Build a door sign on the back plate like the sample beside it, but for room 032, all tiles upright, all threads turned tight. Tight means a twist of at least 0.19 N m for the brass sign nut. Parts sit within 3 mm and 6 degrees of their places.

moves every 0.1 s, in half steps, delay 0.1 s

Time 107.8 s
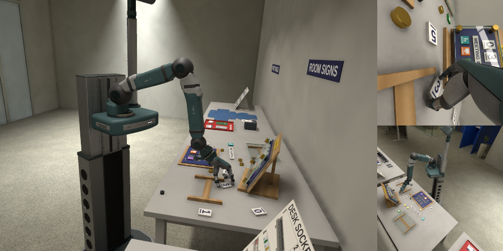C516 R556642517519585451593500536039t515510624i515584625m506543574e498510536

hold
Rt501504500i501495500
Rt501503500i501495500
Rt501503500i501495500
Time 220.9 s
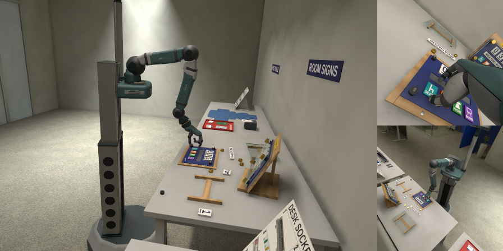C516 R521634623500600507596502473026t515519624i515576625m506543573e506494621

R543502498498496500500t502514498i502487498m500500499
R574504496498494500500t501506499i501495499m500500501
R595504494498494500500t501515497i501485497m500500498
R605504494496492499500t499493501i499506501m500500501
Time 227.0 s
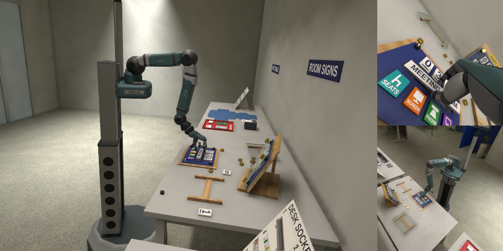C516 R529638603510598484598488484010t515528624i515563625m506545563e505501609

R499504504
R501504506500498500500
R501504506
R499504506
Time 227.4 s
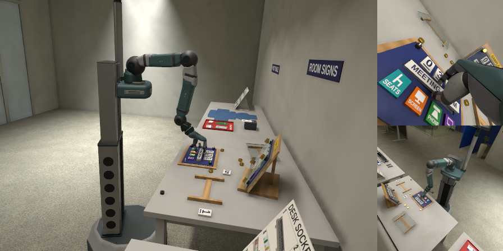C516 R530638604510598484598488485010t514529624i515563625m506545563e505502610

hold
R496506501
R494506501
hold
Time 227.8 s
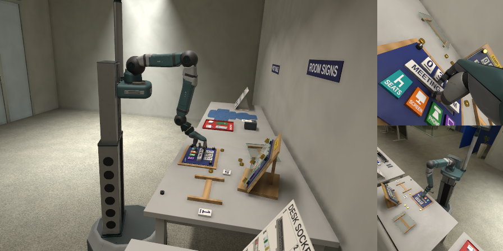C516 R529638604510598484598488485009t514530623i515563625m506545563e505502610

R494504501
R496504499503502507500
R500504500506502513500
R502504500506502511500
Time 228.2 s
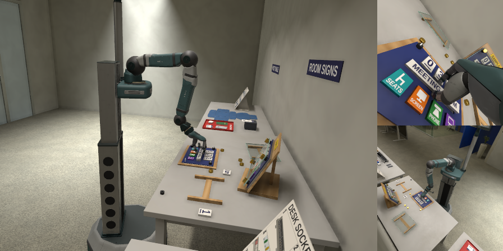C516 R529638604507599485598491484009t515531623i515564625m506545563e505500610

hold
hold
Rt502505499i501491498
Rt501502500i501497500
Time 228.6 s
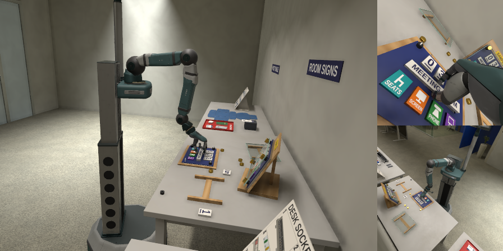C516 R529639604503599487598495483009t514530623i515564625m506545563e505499610

Rt500499500i500501500
Rt500497500i500503500
Rt500496500
hold
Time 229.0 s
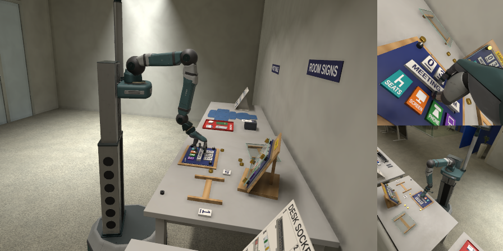C516 R529639604503599487598495483011t514530623i515567626m506544563e505499610

R498502500
Rt500496501
hold
Rt500495501
R498500500
R498482500
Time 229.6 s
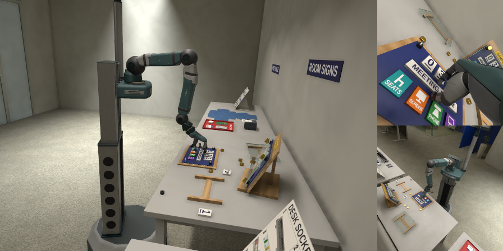C516 R529638604503599487598495483014t514527623i515568626m506544563e504499610

R500466500
R500470500t501500500i500502499m500499504
Rm500499507
Ri500501500m500499507
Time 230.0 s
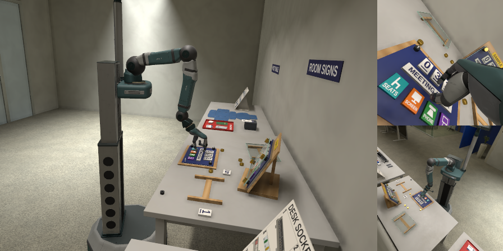C516 R529634604503599487598495483017t515524624i515569625m506543567e503494610

Rm500500503
R501500496t500499501m500500505
R504500470500508500500
R505500440502516500500m500500502
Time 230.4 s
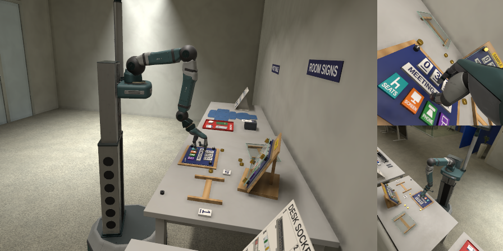C516 R529634602503599487598495481017t515524624i515569626m506543573e503494608

R503502409504526501500m500501501
R501502388504530501500
R494502381504532501500
R488500382504530501500
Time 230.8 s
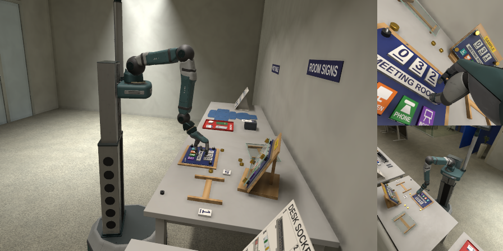C516 R530634581500600490593496462018t515523625i515569626m507544574e497494596

R480500382502530500500
R474500381502530498500
R468502382502530498500
R463502383502528498500
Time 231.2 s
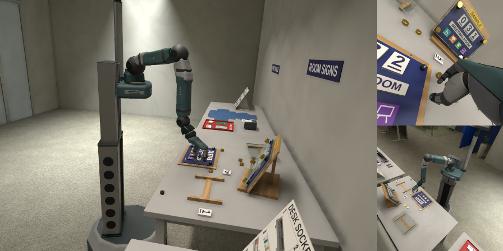C516 R525634558499600493583497444018t515523625i515569626m507544574e489495583

R457500386502528500500
R450500389502528500500
R446500390502528498500
R441502393502528498500
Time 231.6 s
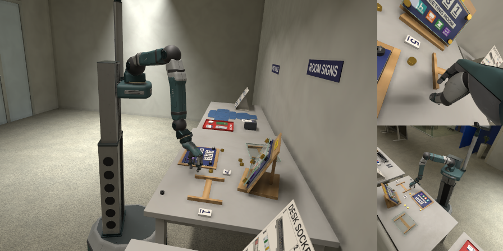C516 R516635536498600495570498428018t515523625i515569626m507544574e480497573

R436500396502528498500
R430500399502526498500
R425500402502526498500
R422502406502526498500
